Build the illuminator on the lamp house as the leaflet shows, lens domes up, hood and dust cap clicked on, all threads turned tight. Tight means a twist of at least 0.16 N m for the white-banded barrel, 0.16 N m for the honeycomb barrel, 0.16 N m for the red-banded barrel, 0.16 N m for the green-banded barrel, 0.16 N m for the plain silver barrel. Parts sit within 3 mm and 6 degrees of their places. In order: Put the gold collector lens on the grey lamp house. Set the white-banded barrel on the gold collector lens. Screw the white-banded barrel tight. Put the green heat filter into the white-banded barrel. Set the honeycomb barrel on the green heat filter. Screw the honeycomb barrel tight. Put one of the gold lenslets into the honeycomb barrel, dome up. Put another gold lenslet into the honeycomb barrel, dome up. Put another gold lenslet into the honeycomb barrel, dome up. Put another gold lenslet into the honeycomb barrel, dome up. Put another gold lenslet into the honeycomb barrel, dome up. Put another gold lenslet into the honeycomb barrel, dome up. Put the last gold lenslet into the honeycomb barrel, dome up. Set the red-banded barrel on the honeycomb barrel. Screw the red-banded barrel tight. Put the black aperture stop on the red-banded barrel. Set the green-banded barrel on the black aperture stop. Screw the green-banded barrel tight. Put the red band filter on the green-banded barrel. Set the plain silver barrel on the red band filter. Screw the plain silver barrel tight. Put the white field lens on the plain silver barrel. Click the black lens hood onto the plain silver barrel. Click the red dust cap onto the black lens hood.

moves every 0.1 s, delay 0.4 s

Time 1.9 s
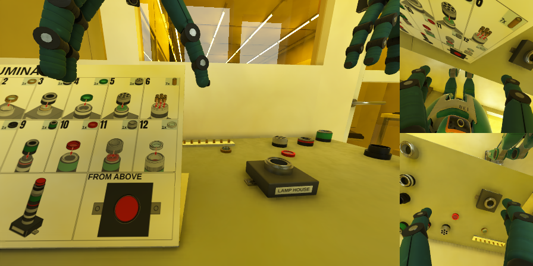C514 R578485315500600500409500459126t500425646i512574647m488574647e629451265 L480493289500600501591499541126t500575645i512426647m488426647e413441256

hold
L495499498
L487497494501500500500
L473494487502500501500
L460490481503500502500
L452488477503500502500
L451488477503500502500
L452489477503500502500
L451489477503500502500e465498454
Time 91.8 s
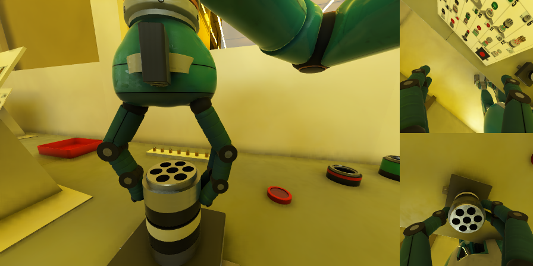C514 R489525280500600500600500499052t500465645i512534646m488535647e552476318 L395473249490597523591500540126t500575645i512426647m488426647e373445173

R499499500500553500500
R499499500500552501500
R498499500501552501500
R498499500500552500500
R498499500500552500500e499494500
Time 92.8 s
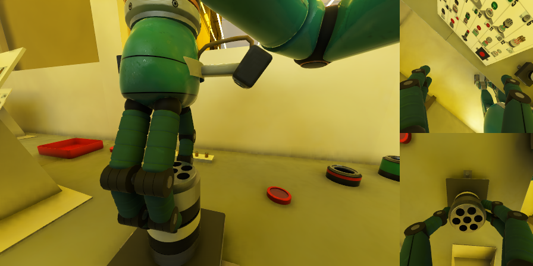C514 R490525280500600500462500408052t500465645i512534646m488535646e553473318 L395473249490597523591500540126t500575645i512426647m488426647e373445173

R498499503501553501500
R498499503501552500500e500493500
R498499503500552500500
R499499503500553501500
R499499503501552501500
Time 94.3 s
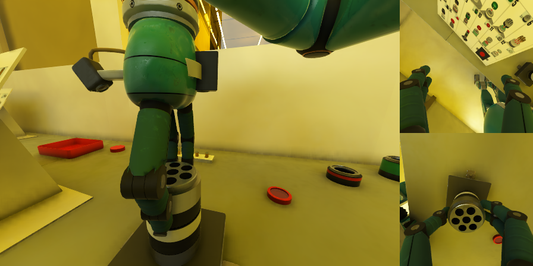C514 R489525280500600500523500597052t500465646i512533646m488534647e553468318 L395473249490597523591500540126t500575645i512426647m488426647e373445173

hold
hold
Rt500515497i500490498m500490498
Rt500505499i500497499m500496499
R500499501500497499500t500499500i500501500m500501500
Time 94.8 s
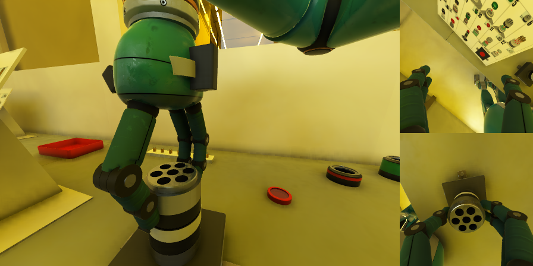C514 R489525280499600500540501592052t500465646i512533646m488534647e553468318 L395473249490597523591500540126t500575645i512426647m488426647e373445173

R500500501500491499500t500498500i500502500m500502500
R501500501501474500500t500497500i500503500m500503500
R501500501501458500500i500504500m500504500
R500500500500452500500t500498500i500503500m500503500
R500500500500451500500
R500500500500450500500
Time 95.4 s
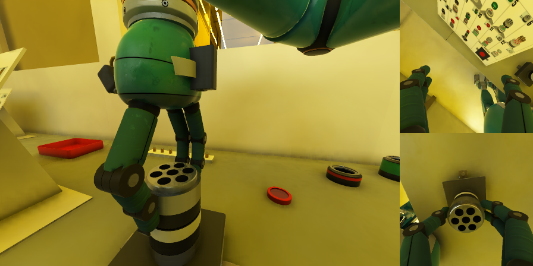C514 R489525280500600500521500598057t500461646i512535646m488536647e553469318 L395473249490597523591500540126t500575645i512426647m488426647e373445173

R500500500500450499500i500501500
R500500500500450499500t500501500
R500500500500450500500i500501500e500500500
R500500500500450500500
R500500500500450500500
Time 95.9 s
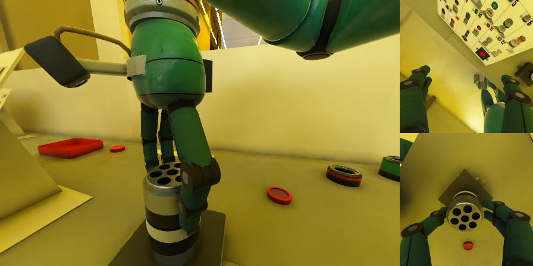C514 R489525280500600500433500575062t500459646i512537646m488538647e553471318 L395474249490597523591500540126t500575645i512426647m488426647e373445173

R500500500500450500500
R500500500500450499500
R500500500500450499500
R500500500500450500500
R500500500500450500500
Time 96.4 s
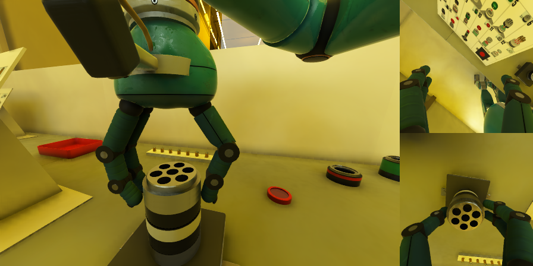C514 R489525280499600500401499488061t500460646i512538646m488538647e553472318 L395473249490597523591500540126t500575645i512426647m488426647e373445173

R500500500500450499500
R500500500500450499500
R500500500500450500500e500499500
R500500500500450500500
R500500500500451500500
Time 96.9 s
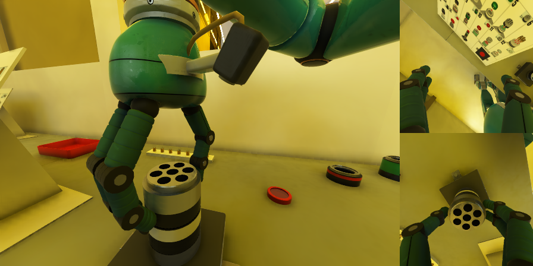C514 R489525280500600500453500412061t500460646i512538646m488538647e552474318 L395473249490597523591500540126t500575645i512426647m488426647e373445173

R500500500500450500500
R500500500500453500500
R500500500500471500500
hold
hold
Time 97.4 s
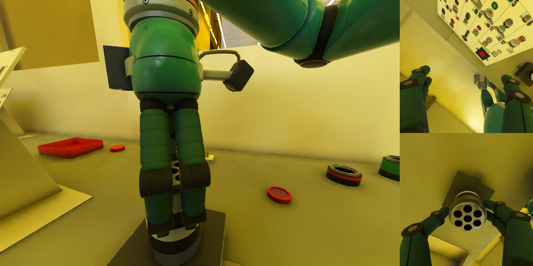C514 R489525280499600500535500407061t500460646i512538646m488538647e553474318 L395473249490597523591500540126t500575645i512426647m488426647e373445173

hold
Rt500505500i500495500m500495500
hold
Rt500505500i500495500m500495500
R500500500500502500500t500505500i500501500m500501500
R499500500500504500500t500504499i500497500m500497500
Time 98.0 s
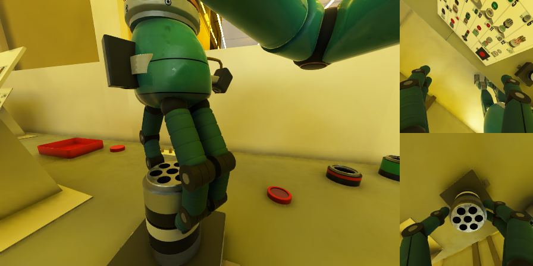C514 R489525280499600500566501425060t500461646i512538646m488538647e553475318 L395473249490597523591500540126t500575645i512426647m488426647e373445173

R499500500500509500500t500511498i500492499m500491499
R500500500500526500500t500517496i500485498m500485498
R500500500500543500500t500517496i500485497m500485497
R500500500500551500500t500518495i500484497m500484497
R499499500500553500500e500494500
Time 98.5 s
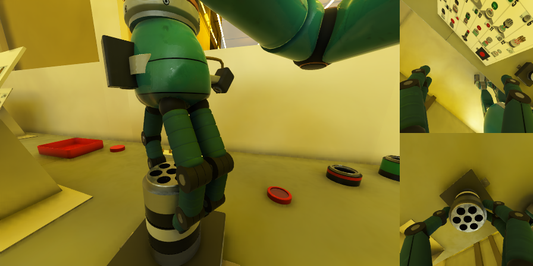C514 R489525280499600500560501420054t500465646i512536647m488536647e552475318 L395473249490597523591500540126t500575645i512426647m488426647e373445173

R499499500500553500500
R499499500500553501500
R499499500500553501500
R498499501500553500500
R498499501500553500500
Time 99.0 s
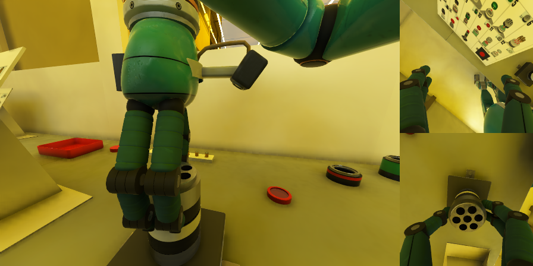C514 R489525280500600500472500404052t500466645i512535646m488535647e552473318 L395473249490597523591500540126t500575645i512426647m488426647e373445173

R498499501501553501500
R498499501501553501500
R498499501500553500500e500494500
R498499502500553500500
R499499502501553501500
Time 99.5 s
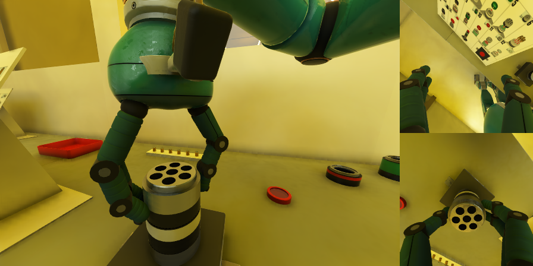C514 R489525280500600500407500463052t500465645i512534647m488534647e553473318 L395473249490597523591500540126t500575645i512426647m488426647e373445173

R499499502501553501500i500487497m500487497
R499499502500552500500
R499499502500546500500
R499499502501538501500
R499499502501528501500
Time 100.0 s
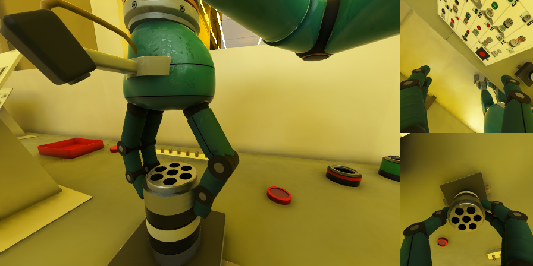C514 R489526280500600500426500567052t500464645i512533646m488533647e553471318 L395473249490597523591500540126t500575645i512426647m488426647e373445173

R499499502500520500500
R500498502500511500500e500495500
hold
R500499502501501500500
hold
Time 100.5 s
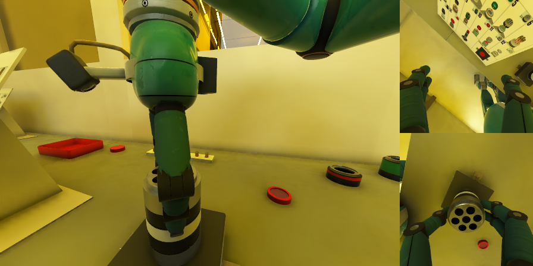C514 R489526280500600499481501598052t500464645i512533646m488533647e553470318 L395473249490597523591500540126t500575645i512426647m488426647e373445173

R500500500500500500500
hold
hold
hold
R500499501t500517497i500490499m500489498
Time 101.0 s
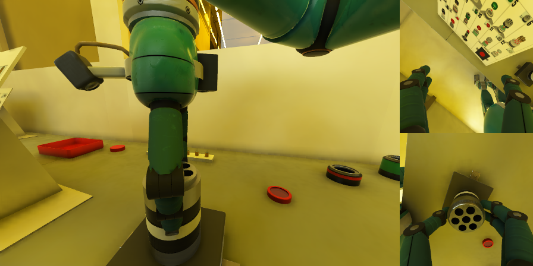C514 R489525280500600500483500599052t500464645i512533646m488534647e553469318 L395473249490597523591500540126t500575645i512426647m488426647e373445174

R500498502501502500500t500507499i500496499m500495499
Rt500499500i500501500m500501500
R500497502t500498500i500502500m500502500
R499491501t500498500i500503500m500503500
R499484501t500498500i500504500m500505500
R500479500t500497500i500505500m500505500
R501479500
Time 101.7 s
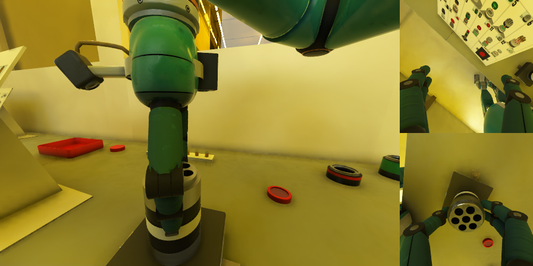C514 R489525280500600500484500599055t500462645i512534646m488534647e553468318 L395473249490597523591500540126t500575645i512426647m488426647e373445174

R500487500t500499500i500503500
hold
R500500499
hold
R500499501t500504500i500496500m500496500
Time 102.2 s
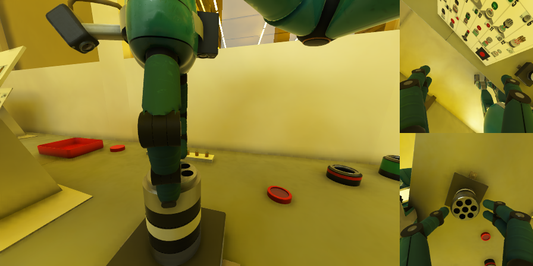C514 R489516280500600501484499599064t500458646i512539646m488540647e553463318 L395473249490597523591500540126t500575645i512426647m488426647e373445174

R501493506500503500500t500512500i500488500m500488500
R503488515500506500500t500512500m500488500
R506488531500510500500t500512500i500488500m500488500
R509491546499514500500t500512500i500488500m500488500
R511498553499516500500t500512500i500488500m500488500
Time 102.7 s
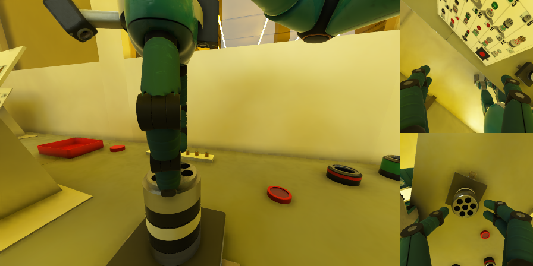C514 R489514281500600500486500599058t500462646i512537646m488536647e554462318 L395473249490597523591500540126t500575645i512426647m488426647e373445174

R511504554500516500500t500503500i500499500m500499500
R511508553501516500500t500506498i500496499m500495499
R510512553501516500500t500504500i500497500m500496500
R510516552501515500500t500505499i500496499m500496499
R510518551501515500500t500509497i500493498m500493498
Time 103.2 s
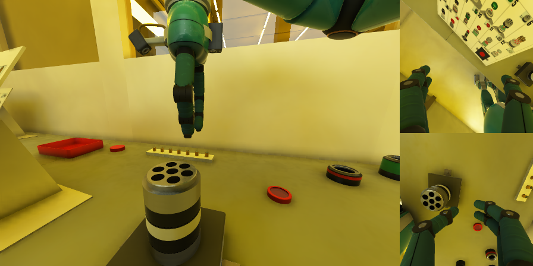C514 R493511302500600499509501600025t500479646i512520647m488520647e564461317 L395473249490597523591500540126t500575645i512426647m488426647e373445173

R510521549501516499500t500501500i500498500m500498500e502507500
R509525547501516499500t500502500i500498500m500498500e498508501
R508529545501516500500t500507498i500495499m500494499
R508532541500515500500t500500501i500500501m500499500
R505527528501511500500t500496502m500502501
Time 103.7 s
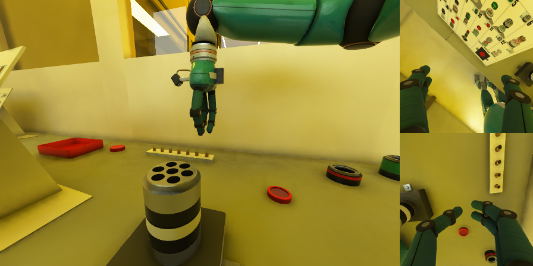C514 R499520334500600499541501591011t500487643i512515645m488514645e571467317 L395473249490597523591500540126t500575645i512426647m488426647e373445173

R502520515501507500500
R500511505501504500500
Rt500499500
R500500500
hold
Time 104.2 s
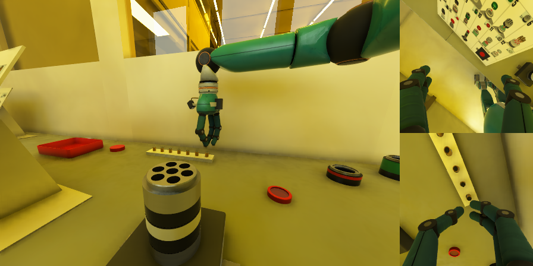C514 R503535352500600499562501579013t500484645i512515646m488514646e568474317 L395473249490597523591500540126t500575645i512426647m488426647e373445173

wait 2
R499508500500499501500
R500515501
R500515501
R500511500
R500508500
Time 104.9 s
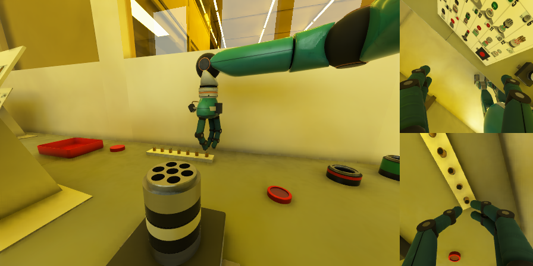C514 R503536353500600500562500578015t500484645i512515647m488515647e568475317 L395473249490597523591500540126t500575645i512426647m488426647e373445173

R500505500
hold
hold
hold
Rt500505500i500495500m500495500
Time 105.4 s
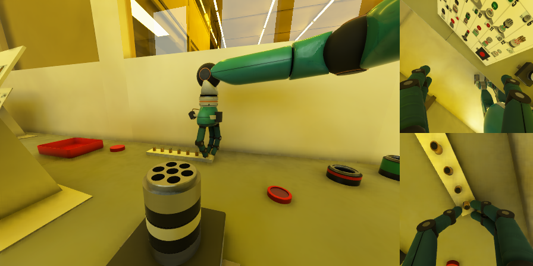C514 R503542353500600500562500578015t500484645i512515647m488515647e568478317 L395473249490597523591500540126t500575645i512426647m488426647e373445174

hold
Rt500505500i500495500m500495500
Rt500505500i500495500m500495500
Rt500500499i500500499m500495500
Rt500499500m500495500
Rt500503499i500497499m500499499
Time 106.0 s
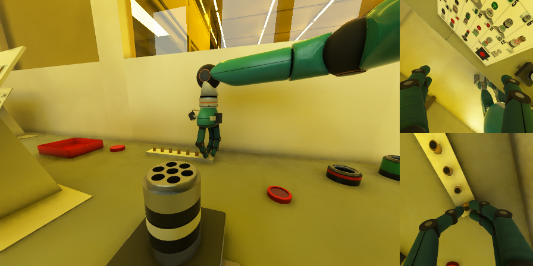C514 R503543353500600500562500579007t500487646i512512647m488511647e568478317 L395473249490597523591500540126t500575645i512426647m488426647e373445174

Rt500506499i500495499m500499499
Rt500506498
Ri500494498
hold
Rt500503499
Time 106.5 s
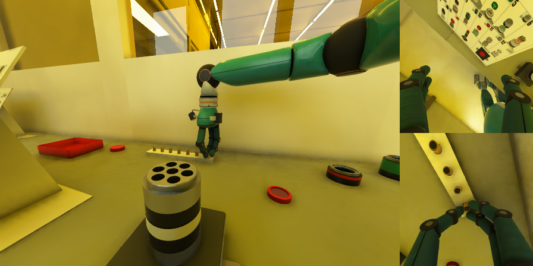C514 R503543353500600500562500579004t500488646i512512647m488506646e568478317 L395473249490597523591500540126t500575645i512426647m488426647e373445173

hold
R500498500
R500494500
R500487500
R500481499
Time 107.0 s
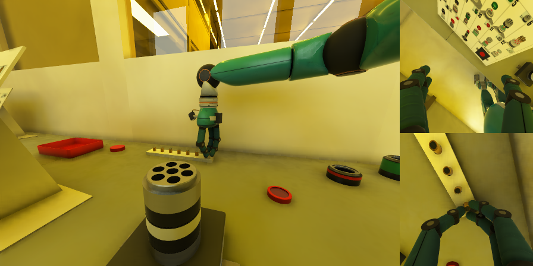C514 R503543353500600500562500579002t500490645i512512647m488506646e568478317 L395473249490597523591500540126t500575645i512426647m488426647e373445174

R499476493500492500500
R497473481500477500500e506484499
R496475470500467500500e508484498
R495478465499465500500e508488498
R495481463499465500500
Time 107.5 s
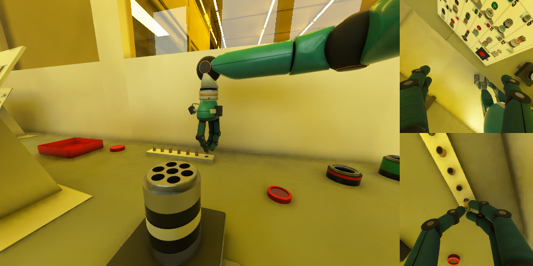C514 R503536352500600500561500580003t500490646i512512647m488506646e568476317 L395473249490597523591500540126t500575645i512426647m488426647e373445173

R495483462499465500500
R494483462499465500500
R494484462500465500500
R495485462500465500500
R495485461499464500500
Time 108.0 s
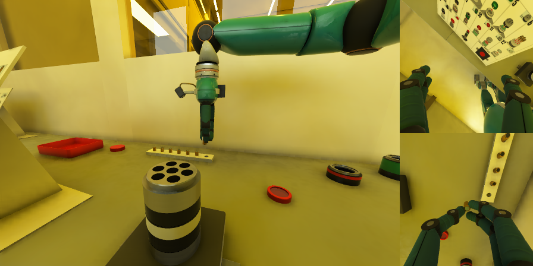C514 R500523332500600500496500600003t500490646i512512647m488506646e573468316 L395473249490597523591500540126t500575645i512426647m488426647e373445174

R494486461499465499500e492491501
R494486461499465499500
R494487460499465500500
R494488460499465500500
R494490460499465500500
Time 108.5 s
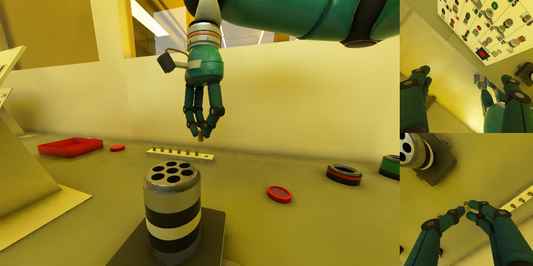C514 R497514311500600501434500575003t500490646i512512647m488506646e571464316 L395473249490597522591500540126t500575645i512426647m488426647e373445174

R494493459499465500500
R495498466500470500500
R497504478500479500500
R499505488499488500500
R500503496499495500500
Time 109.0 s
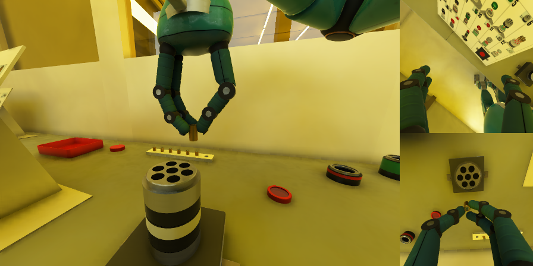C514 R494508288500600500401500516003t500490646i512512647m488506646e562462318 L395473249490597523591500540126t500575645i512426647m488426647e373445174

hold
hold
hold
hold
hold
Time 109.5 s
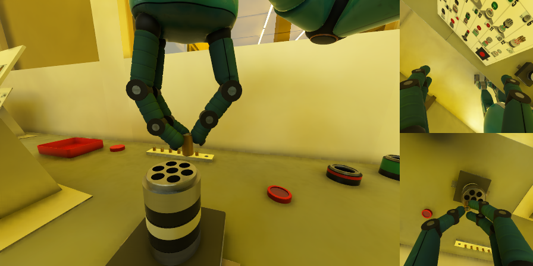C514 R493510282500600500400500494003t500490646i512512647m488506646e558463318 L395473249490597523591500540126t500575645i512426647m488426647e373445174

hold
R500501499
R500503498
R500505497
R500505497
R500505497
R500505498
R500505498
R500504497
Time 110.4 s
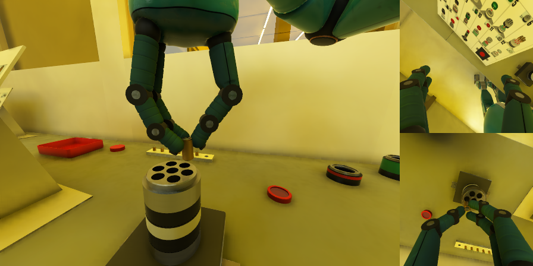C514 R494511281500600500400500494003t500490646i512512647m488506646e557464318 L395473249490597523591500540126t500575645i512426647m488426647e373445174

R500503498
R500503500
hold
R500502500
R500503500
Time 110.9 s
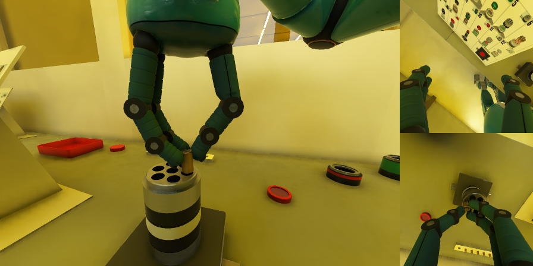C514 R494514280500600500400500494003t500490646i512512647m488506646e557465318 L395473249490597523591500540126t500575645i512426647m488426647e373445174

R500504500
hold
R500501500
hold
hold
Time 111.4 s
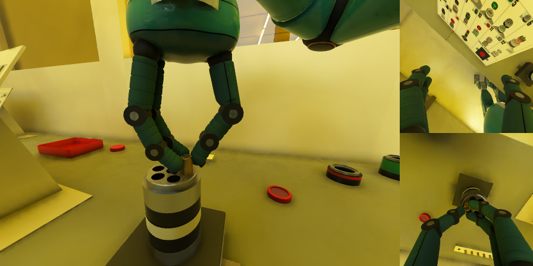C514 R494515280500600500400500494003t500490646i512512647m488506646e557467318 L395473249490597523591500540126t500575645i512426647m488426647e373445174

Rt500503499
Rt500501500i500498500
Rt500499500i500501500m500501500
Rt500498500i500502500m500502500
Rt500497500i500504500m500504500
Rt500497500m500504500
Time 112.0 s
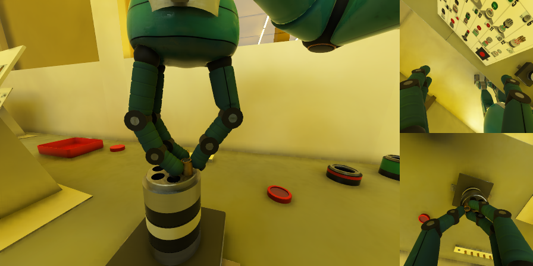C514 R493516280500600500400500494003t500489646i512512647m488506646e557467318 L395473249490597523591500540126t500575645i512426647m488426647e373445174

Rm500504500
Ri500501500
hold
hold
R500497500t500498500m500503501
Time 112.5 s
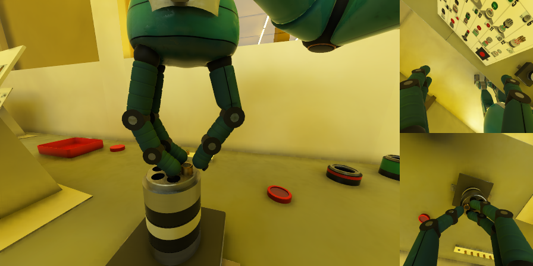C514 R493516280500600500400500494010t500486646i512515647m488510646e557467318 L395473249490597523591500540126t500575645i512426647m488426647e373445174

R500492500
R500486500i500500499
R500484503500502500500m500502500
R501490520500515500500
R501498537500528500500e520495498
R502507545500534499500
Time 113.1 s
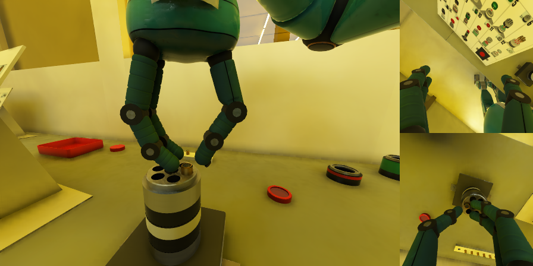C514 R494514280500600500400500494014t500484646i512516647m488513646e557466318 L395473249490597523591500540126t500575645i512426647m488426647e373445174

R501513547500535500500
R501517547501535500500
R501517546501535500500
R501517546501535500500
R501518546501534500500
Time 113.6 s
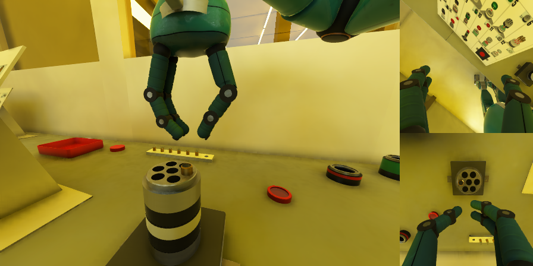C514 R494512296500600499407501536015t500483646i512516646m488515647e565464317 L395473249490597523591500540126t500575645i512426647m488426647e373445174

R501518545501534500500
R501519545501534500500
R501518545501534500500e495506501
R501519545501535500500e492505501
R501519545502535500500
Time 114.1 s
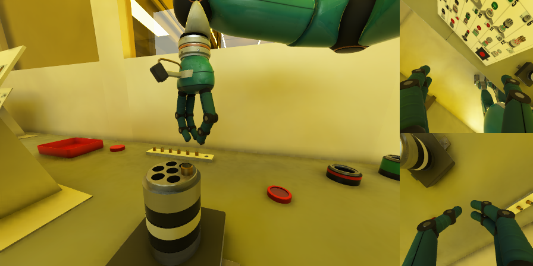C514 R494521322500600499449501586015t500483646i512516646m488515647e568469317 L395473249490597523591500540126t500575645i512426647m488426647e373445174

R501519542501533500500
R500514533501525500500
R500508522501516500500
R500504510501508500500
hold
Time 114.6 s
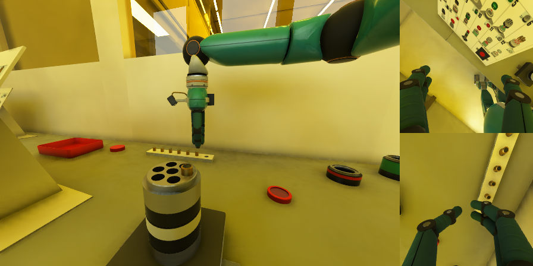C514 R495531345500600499508500600015t500483646i512516646m488515647e564473318 L395473249490597523591500540126t500575645i512426647m488426647e373445173

hold
hold
hold
R499509501
R498517501500500501500
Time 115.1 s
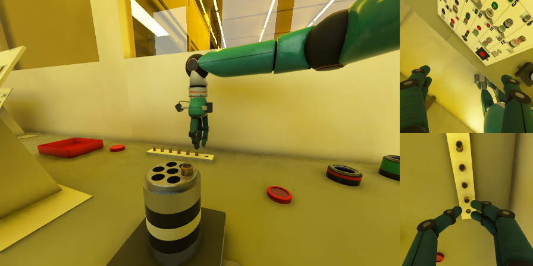C514 R495535355501600500535500594015t500483646i512516646m488515647e559475318 L395473249490597523591500540126t500575645i512426647m488426647e373445174

R499516500
R500510500
R500507500
R500505500
R500503500
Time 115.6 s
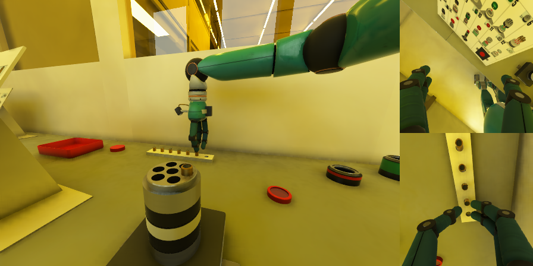C514 R495540355500600500535500594015t500483646i512516646m488515647e559478318 L395473249490597523591500540126t500575645i512426647m488426647e373445174

hold
hold
hold
Rt500506499i500496500m500495500
hold
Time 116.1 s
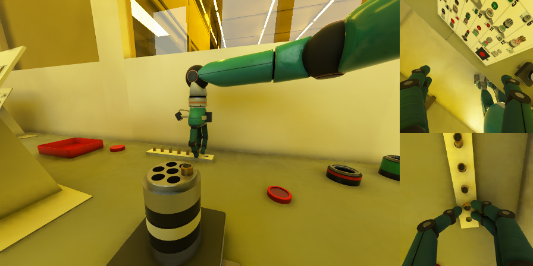C514 R495543355500600500535500594015t500483646i512516646m488515647e559480318 L395473249490597523591500540126t500575645i512426647m488426647e373445174

Rt500501499i500496500m500495500
Rt500499500i500495500m500495500
Ri500500501m500495500
Ri500501500m500495500
R500500500t500501500i500499500m500499500
Rt500504499i500496499m500499499
